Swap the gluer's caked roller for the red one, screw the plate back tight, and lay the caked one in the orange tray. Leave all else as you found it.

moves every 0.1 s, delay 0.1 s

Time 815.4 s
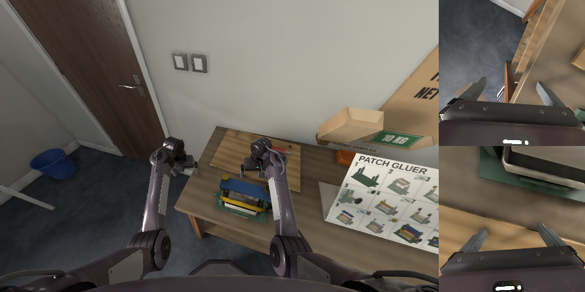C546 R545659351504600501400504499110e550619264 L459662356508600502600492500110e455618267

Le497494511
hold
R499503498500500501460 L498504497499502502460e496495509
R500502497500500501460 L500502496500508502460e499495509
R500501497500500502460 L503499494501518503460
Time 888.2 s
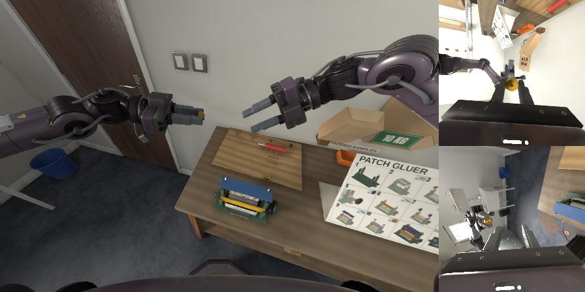C546 R522559330419558502558581493044e624548271 L490554330598520503497500600027e377537260

R521512498497502471500e479458519 L489512499499500528500e510474506
R521511499497502471500e476452515 L488512499499500528500
R520510499498502472500e474449509 L487512499499500528500
R521509498498502472500e469442501 L486511499500500528500
R522509498498503472500e463440496 L486510498500500528500e528464514
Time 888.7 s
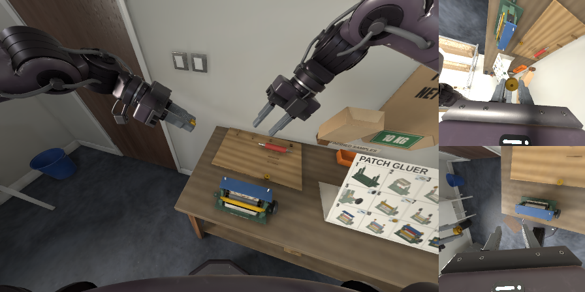C546 R533565330459591501591540487044e614524278 L483561330574567502497500600027e383520262

R522507499499503473500e459445494 L485509498499500528500e532466516
R519504499500502478500e461457494 L485509499499500528500e537467517
R513503499500502485500e470472495 L485509499500500528500e541468515
R508502499500501491500e481485498 L487509499499500528500e545470514
L487507499499500527500e549471511
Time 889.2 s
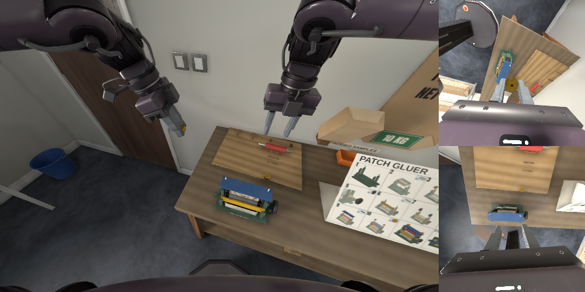C546 R542568330498600500598502482044e596499274 L474566330530595501497500600027e401502268

L489505499500500522500e544477507
L492503498500500515500
L494502498500500509500
hold
hold
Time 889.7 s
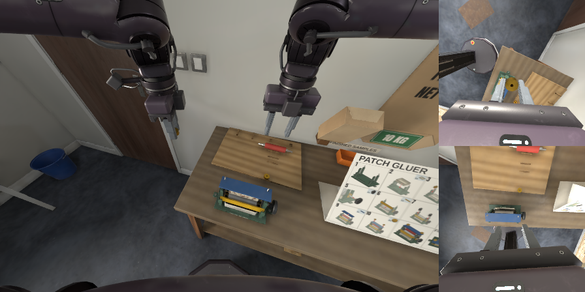C546 R542568330500600500598500482044e593497274 L469569330499600500497500600027e418491271

hold
hold
L502503499500494500500
L503509500500486500500
L505517502500474500500
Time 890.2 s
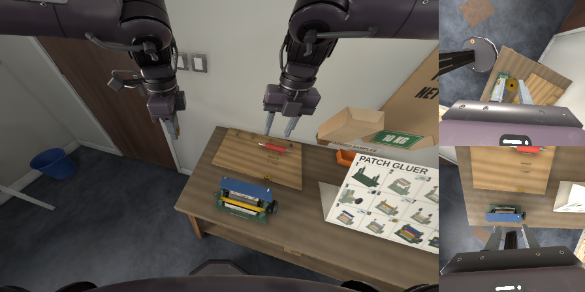C546 R543568330500600500598500482044e593497274 L470570330499600500490500600027e419491272

L506525503500463500500
L508530504500455499500
L509532504501450499500e499520523
L509533504501449500500e502520522
L509533503500449500500e503523523
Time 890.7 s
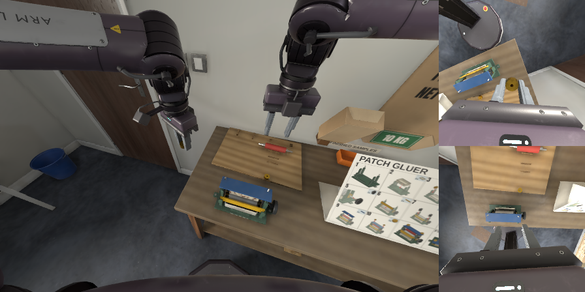C546 R543569330500600500598500482044e593497274 L474586332500600500422500563027e418500282

L509533504500448500500e503525522
R500499499 L509533504501448500500e505525521
L509533504501449500500e505525520
L509533504501449500500e506526519
L509533504500448500500e507526517
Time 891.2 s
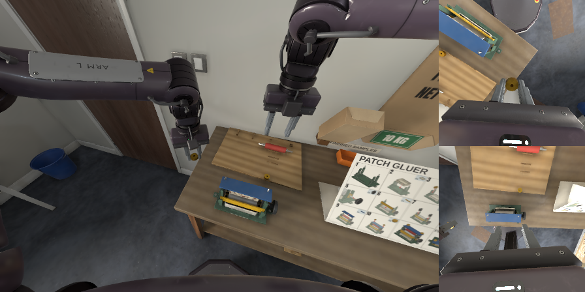C546 R543569330500600500598500482044e593497274 L479605335499600500405499470027e419513294

L509533504500449499500e508527516
L508536504501452500500
L507540503501458500500
L505542502500471499500
L502543501500484499500
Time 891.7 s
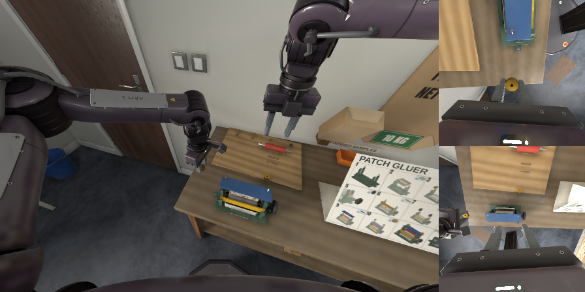C546 R543569330500600500598500482044e593497274 L484626338500600500462500408027e423529302

L500543499
L500542498501499500500e509521506
L499541499
L500538499500500500500
L499530499
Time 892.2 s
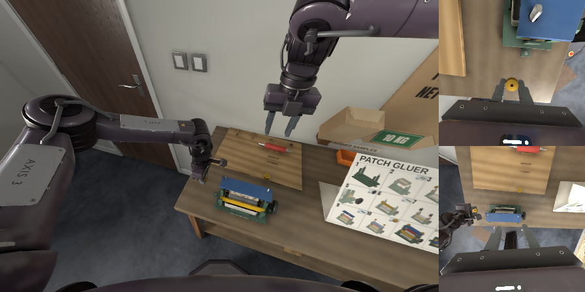C546 R543568330500600500598500482044e593497274 L484649338500600500471500404027e427542306

L499520499
L500513499
L500509498500500500516
L499504499
hold
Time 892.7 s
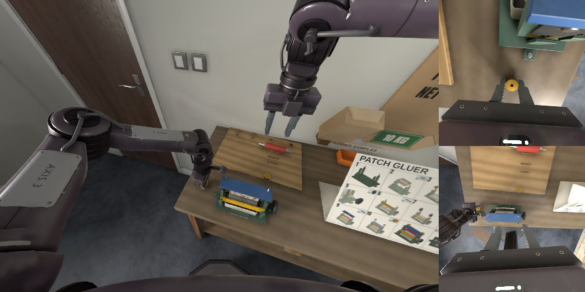C546 R543568330500600500598500482044e593497274 L484659338500600500471500404027e429550307

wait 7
L499499499
hold
L499499499
L499499499
hold
R500500499500500500508 L499498499501500500525
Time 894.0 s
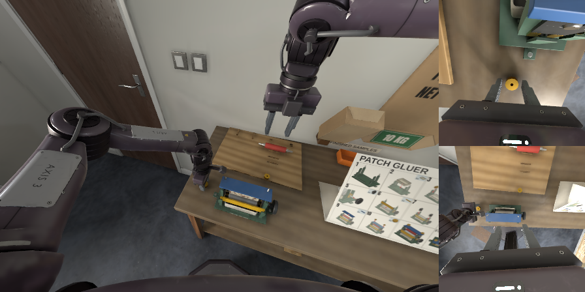C546 R543568330500600500598500482044e593497274 L484659338500600500471500404043e429550307

R501504500500497500500 L499493499
R502509501500493500500e498498501 L500486499500500500500
R504518502500487500500e498497500 L500474499
R506526504501481500500e501503504 L500462498
R509535507501475500500e504512511 L500451499
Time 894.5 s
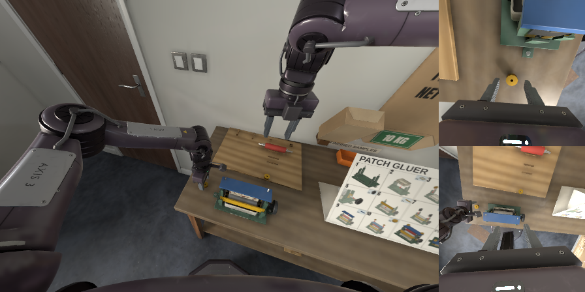C546 R544573331500600500600500493052e593497273 L484653338500600500470500404061e427546307

R511542509500470500500e506517516 L503446498
R512546510500467500500e505519518 L514449493
R513547511501467500500e505522518 L526457487
R513547511501466500500e507528520 L539473481e530480501
R513546510501466500500e509534521 L548488477e540485503
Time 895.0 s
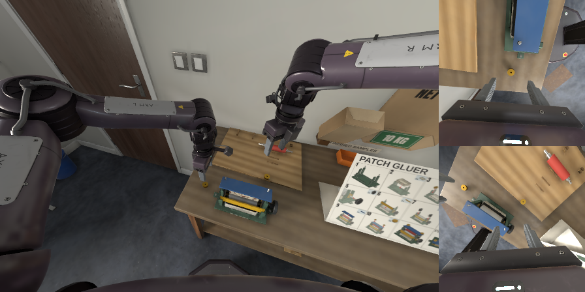C546 R550597337500600500588500548052e597506281 L490626335500600500470500404068e427532304

R513546510500467500500e509536520 L551497475e543496504
R512544509500468500500e505533517 L552499476e543503503
R509538508501472500500e504530513 L550501476e543506502
R506529506501478500500e504526510 L544504477e540508499
R504519504501485500500e501517507 L529512484
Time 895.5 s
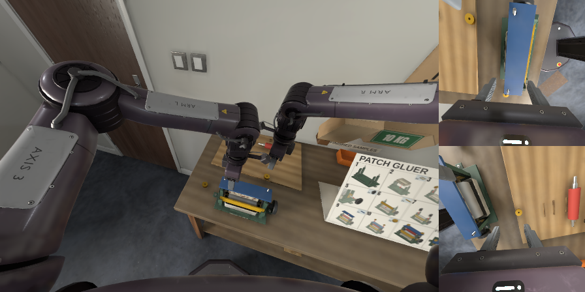C546 R556622343500600500544500590052e601523289 L517624323499600500471500404068e450529305

R502511502500491500500 L514520492500500499460
R499504501500496500500 L504520497500500499460
L499514499500500499460
L498507499
L499502499501500500460
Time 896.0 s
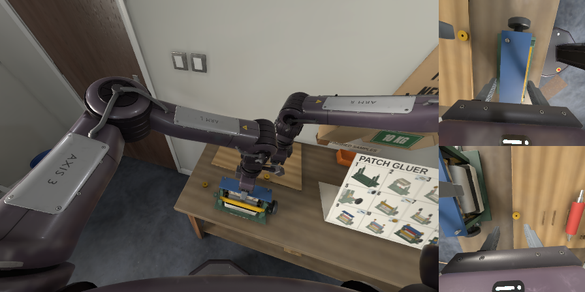C546 R558628344500600500529500596052e601528291 L526632319500600500471500404061e458535306

L500500498500500500460
L500500498500500500490
L499500499500500500490
L499500499500500500490
hold
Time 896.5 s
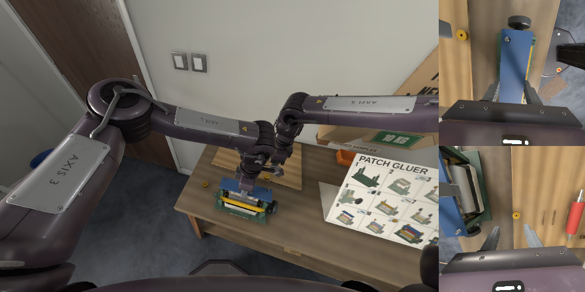C546 R558628345500600500529500596052e601528291 L526633319500600500471500404049e459535306

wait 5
R498499499
hold
hold
hold
L499494499
L499487499
L499480499
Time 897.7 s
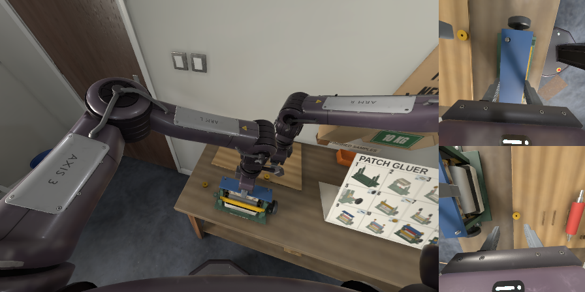C546 R557628344500600500529500596052e601528291 L526631319500600500471500404049e458535306

R499498498 L497476500
L489479506
R498499498 L479485513
R494498495 L469492522
R489496491 L460497529e473495500
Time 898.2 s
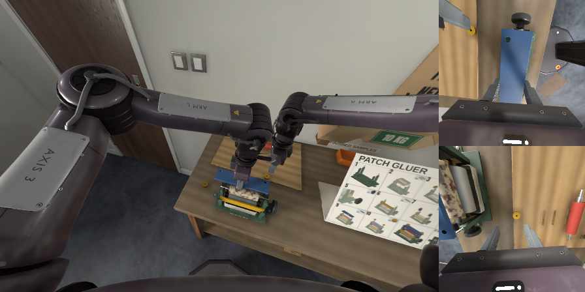C546 R557628344500600500530500596052e601528292 L520622323500600500470500404049e453530306

R481492484 L455499531e472495499
R473489476 L454498532
R465489469 L454498532
R460490464 L454499532
R458495463 L459499529
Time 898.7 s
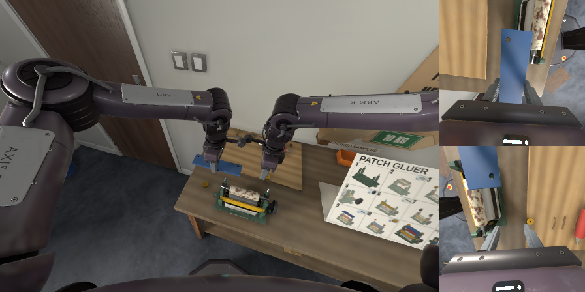C546 R543623332500600500530500596052e600526291 L496622341500600500471500404049e437527305

R459502465 L465499524
R467514472 L476499516
R477523480 L485499509
R489527489e485513512 L494498504
R498526495500500500462
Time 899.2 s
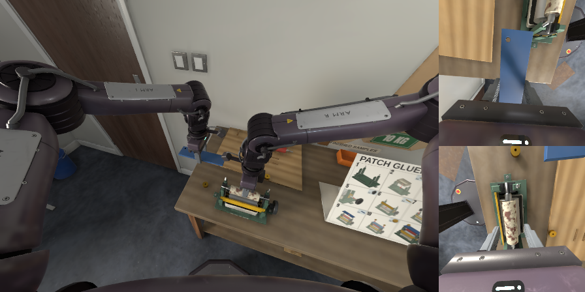C546 R527630317500600500529500596052e592528298 L482622352500600500471500404049e430528303

R500520499
R500514499500500500460
R500506499500500500460 L500499498
R500501499500500500463
hold
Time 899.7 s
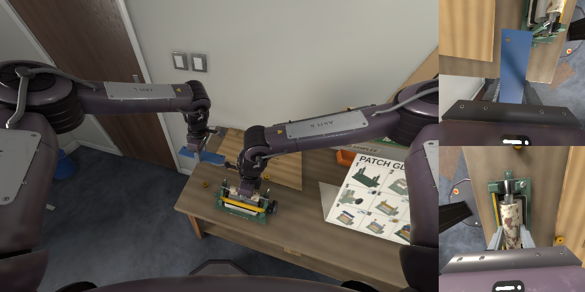C546 R526638317500600500530500596033e589533301 L482622352500600500471500404049e430528303

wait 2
R500494499
R500488499
R500479499
R500471499
R504463504
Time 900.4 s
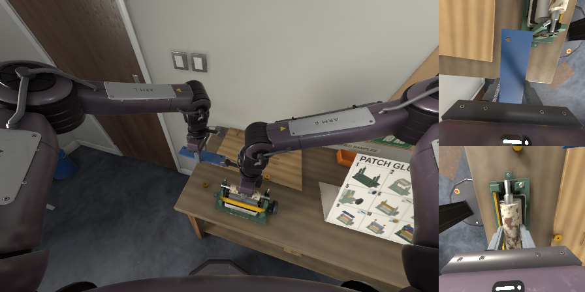C546 R526633317500600500530500596033e590530299 L482622352500600500471500404049e430528303

R510462511
R521475524e510488489
R530491536e509496493
R534503541e507503497
R534510541e504507501
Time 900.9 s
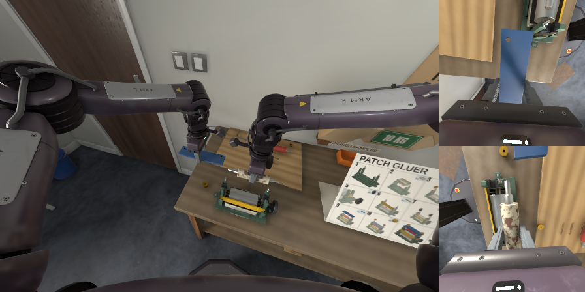C546 R535619328500600500530500596033e595523294 L482622352500600500471500404049e430528304

R533514539501501500500e500509504
R532516538501502500500
R532518538
R532518539501501499500e492521512
R532519538501502499500e489524514
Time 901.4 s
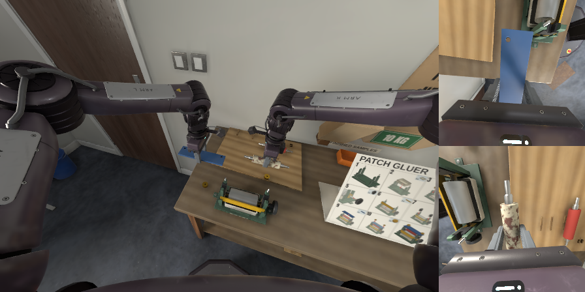C546 R553628350499600499531501595033e595529295 L482622352500600500471500404049e429528303

R532519538e485526515
R531520537501501500500e480528516
R528522533501501500500e472529517
R518527524501501500500e473532515
R509532513e477535511
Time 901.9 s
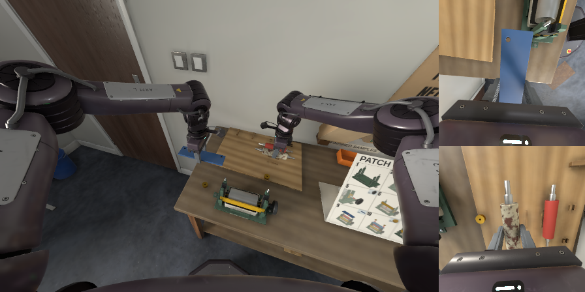C546 R571640371500600499534501594033e587542303 L482622351500600500471500404049e429528303

R503529504
R500521499
R498513497
R498509497500500500517
R499505497
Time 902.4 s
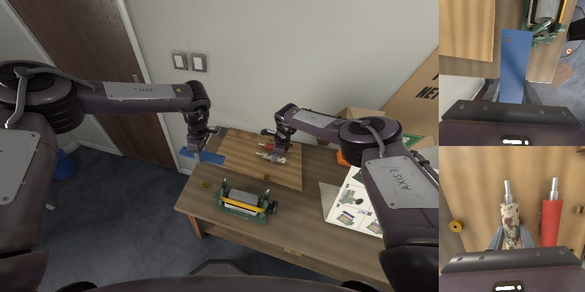C546 R574654375500600500534500594033e582554305 L482622351500600500471500404049e429528303

hold
hold
hold
hold
hold
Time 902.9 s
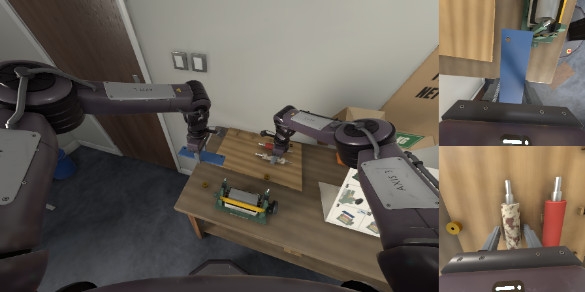C546 R574656375500600500534500594050e581555306 L482622351500600500471500404049e429528303

hold
hold
hold
R500498497
hold
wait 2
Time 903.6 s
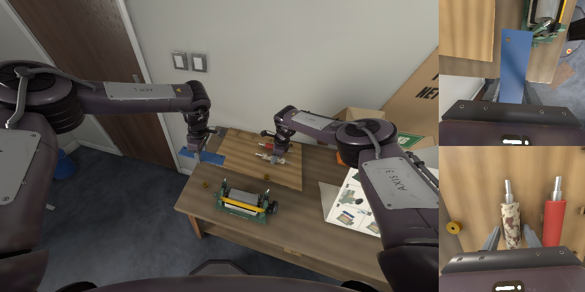C546 R574656375500600500534500594050e581555306 L482622351500600500471500404049e429528303

R499494497
R499488497
R499479497
R500472499501501499500
R504470509507501497500
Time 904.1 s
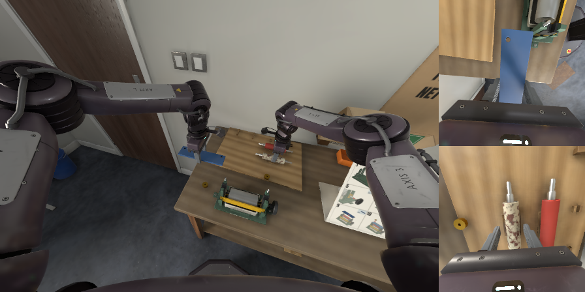C546 R574649375500600500534500594050e583552305 L482622351500600500471500404049e429528303

R507473519513500495500
R509483524517500494500
R509494525517500494500
R508500521513500495500
R505502514509500496500
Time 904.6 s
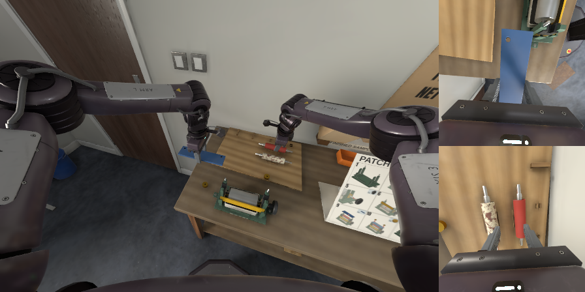C546 R578640387509596526534473590050e590545302 L482622352500600500471500404049e429528303

R503503508506500498500
R501504503
R500502500
hold
hold
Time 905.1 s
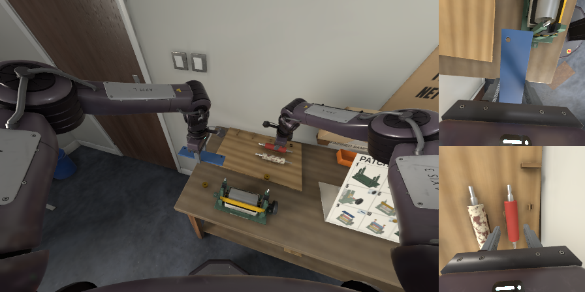C546 R580642391511594532533466588050e591547302 L482622351500600500471500404049e429528303

R500503500
R501507501
R502513503500500499500
R502518506
R502519506
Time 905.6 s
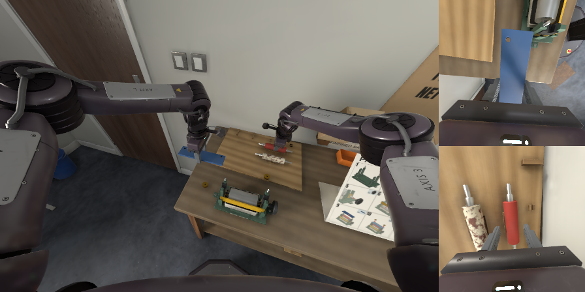C546 R581647393512594532533466588050e589549303 L482622352500600500471500404049e429528303

R502516505501500500464
R502511502
R501507500
R500503499500500500500
hold
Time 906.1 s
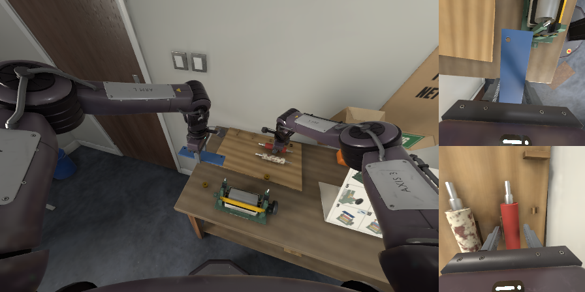C546 R582655395512594532533465588046e583556305 L482622351500600500471500404049e429528303

hold
R499498498500500500490
R499498498500500500490
R499497498500500500490
R499493497
R498486496
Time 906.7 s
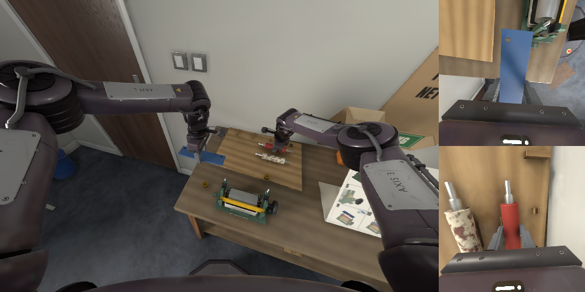C546 R582655395512594532533466588033e583557305 L482622351500600500471500404049e429528303

R496476494
R494467491
R492462486
R488463481498500500500
R481469472496499501500
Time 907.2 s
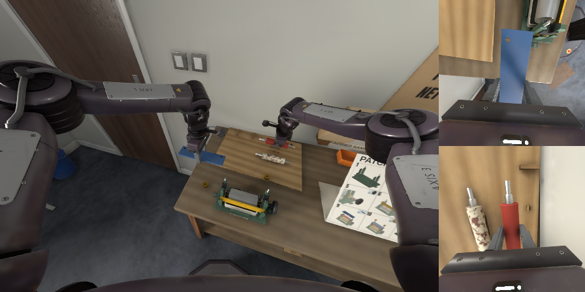C546 R579640391512594532533466588033e590547302 L482622351500600500471500404049e429528303

R475475464494499502500
R471481459493499502500
R468485456492499502500
R468487455492499502500
R468487455492499503500
